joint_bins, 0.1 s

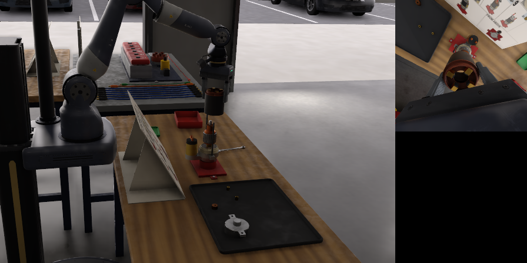R joints 1 33 78 0 69 -52, 534 -11 293, 0 0 -100, -77 64 0, 71. Torso joints 587. Base. Camera 40 -1538 783, 26 90 -36, 97 -26 4

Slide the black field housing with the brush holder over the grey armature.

127 133 134 128 117 129 143 128 128 128 128
